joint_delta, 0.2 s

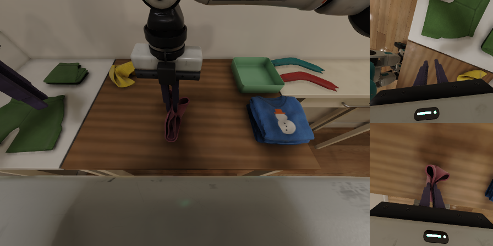R joints 108 9 -91 97 108 -88 89, 372 39 134, 0 4 -100, -1 -100 -4, 8. L joints 91 79 -63 114 100 -113 -23, 363 391 174, 4 1 -100, 87 50 3, 22. Torso joints 269. Base. Head 0 58. Camera 139 0 423, 53 0 -85, 0 -100 0

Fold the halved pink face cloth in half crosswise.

R500472502474499498503496 L500500500500500500500500 B500500500
